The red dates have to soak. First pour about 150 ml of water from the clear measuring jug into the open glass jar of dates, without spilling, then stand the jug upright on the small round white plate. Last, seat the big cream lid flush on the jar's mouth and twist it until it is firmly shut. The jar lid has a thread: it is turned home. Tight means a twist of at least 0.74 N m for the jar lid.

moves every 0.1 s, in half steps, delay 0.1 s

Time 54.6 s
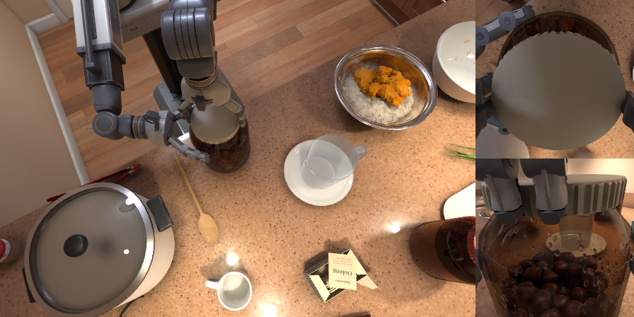C571 R474650323600504497497500400126t500426646i512575645m488576645e410640348 L481634323503600499598497481106t500565645i512442647m488442647e478579348

hold
hold
hold
R499498501500500500500 L499498501500500500500
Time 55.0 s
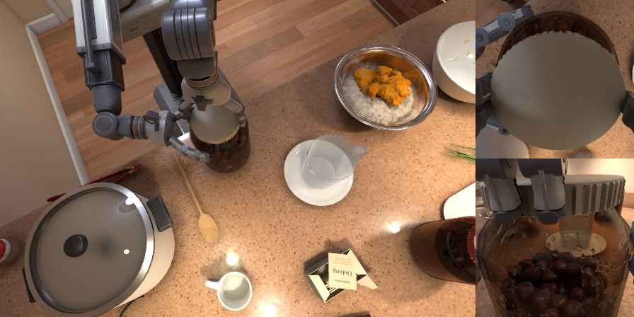C571 R474650323600503498498500400126t500426645i512574646m488575645e410640348 L481634323502600499598497481105t500565645i512442647m488442647e478579348

hold
Ri500474506m500472506
hold
Rt500528506i500478506m500477506 Lt500464501i500524500m500525501
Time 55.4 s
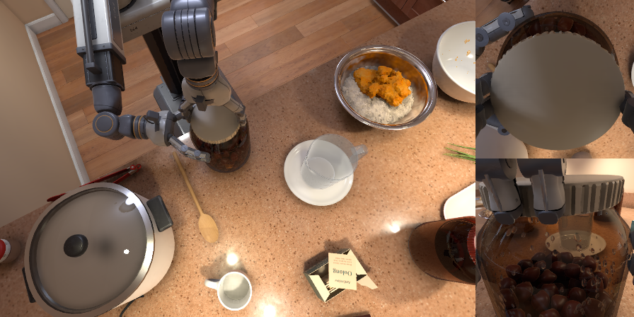C571 R474650323600503497497500400126t500425645i512573646m488575646e410640348 L481634323503600499598497481105t500565645i512442647m488442646e478579348

Rt500511504i500491503m500491503 L492500500501502504500t500485502i500510501m500510501
Rt500499500i500501500m500501500 L486504500500498506500t500501500i500499500m500499500
Rt500498500i500502500m500502500 L486506500499494504500t500502500i500498500m500498500
Rt500497499i500503499m500503499 L489504500t500501501i500496500m500496500
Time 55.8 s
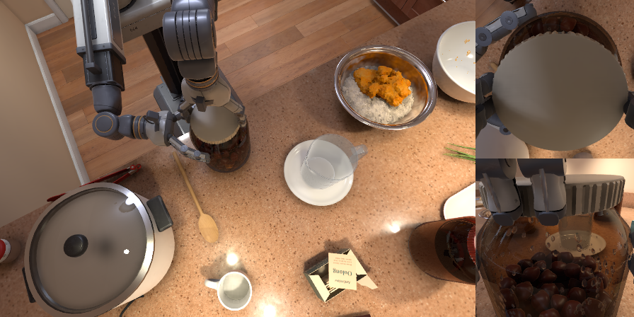C571 R474650323600503497497501400126t500423645i512575646m488576645e410640348 L480634323501600500598499482110t500569643i512442647m488442647e478579347

Rt500497498i500503498m500503498 Lt500499501i500495500m500495500
Rt500491495i500509495m500508495 Lt500502502i500489500m500489500
Rt500484488i500516489m500515489 L494484503496502501500t500503502i500484498m500484498
Rt500484488i500517489m500517489 L494462506489500500500t500501502
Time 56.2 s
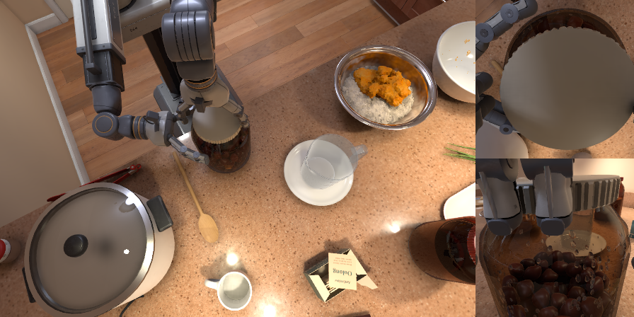C571 R474650323600504498498500400126t500417642i512581643m488582642e410640348 L480635323501600499599499483126t500579642i512433647m488432647e478580348

Rm500512492 L494436517476500499500t500501501i500492498
L496422533469500497500t500497501
R486494503500494500500 L499426552466500497500t500499500
R469494503500490500500 L498440565467500499500t500499500
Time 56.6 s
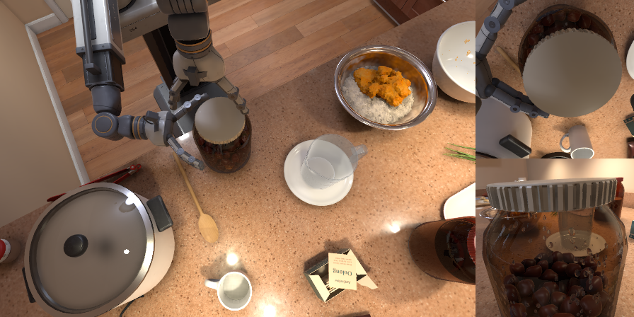C571 R474650323600503498498500400126t500403631i512595633m488595633e410640348 L479622326502598482599495483126t500579643i512422645m488423645e477571358

R445490502 L495458559476500499500
R426484503 L496472541484500499500
R421482504 L499486521490500499500
R426484503
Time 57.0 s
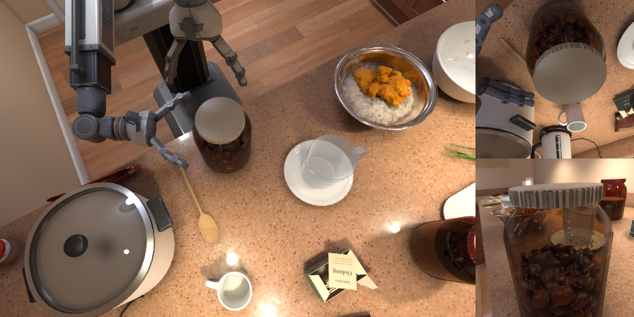C571 R461647323600503502502500400126t500403631i512595633m488596633e401639346 L478614336502594466598492484126t500579643i512422645m488423645e476567379

R445488502 L500498503500500500500
R463490500
R482494502
hold
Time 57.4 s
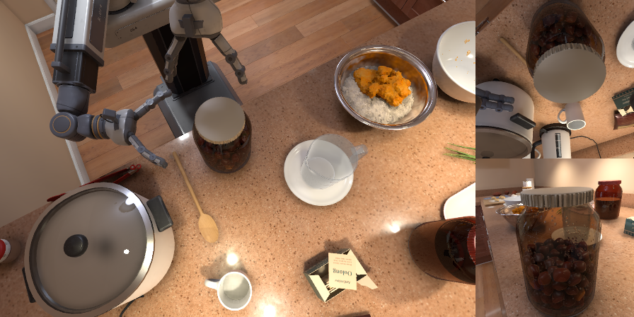C571 R451645323600503502502500400126t500403631i512595633m488596633e392637346 L478614337503594466598492485126t500579643i512422645m488423645e475567381

hold
hold
hold
hold
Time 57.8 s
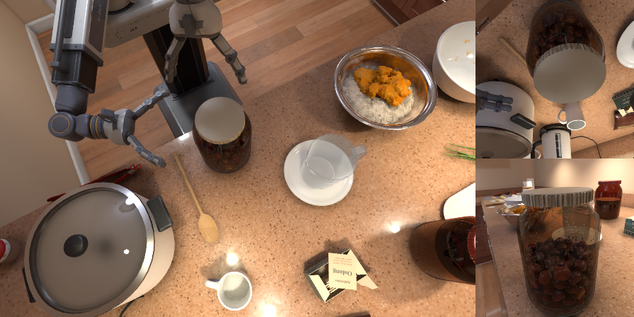C571 R450645323600503502502500400126t500403631i512595633m488596633e391637346 L478614337503594466598492484126t500579643i512422645m488423645e475567380

hold
hold
hold
hold
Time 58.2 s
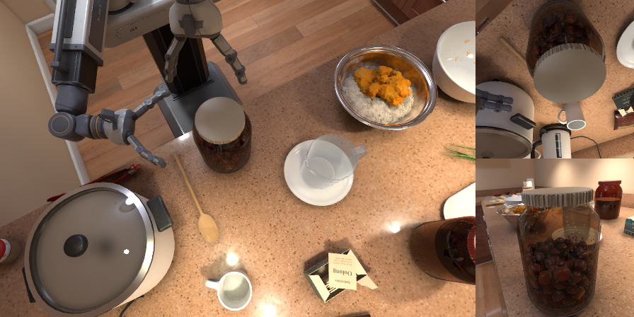C571 R450645323600503502502500400126t500403631i512595633m488596633e391637346 L478614337503594466598492484126t500579643i512422645m488423645e475567380

hold
hold
hold
hold
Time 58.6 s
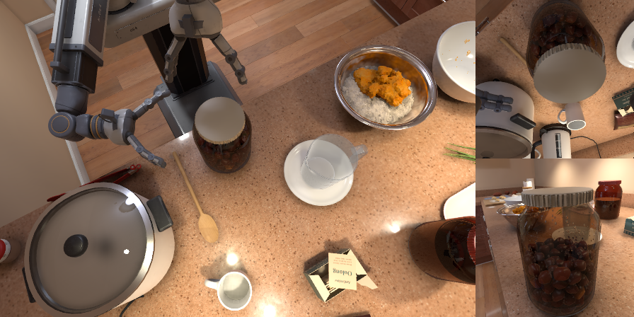C571 R450645323600503502502500400126t500403631i512595633m488596633e391637346 L478614337503594466598492484126t500579643i512422645m488423645e475567380

hold
hold
hold
hold
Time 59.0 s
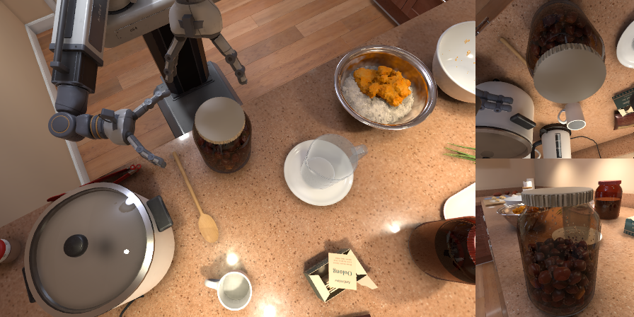C571 R450645323600503502502500400126t500403631i512595633m488596633e391637346 L478614337503594466598492484126t500579643i512422645m488423645e475567380

done
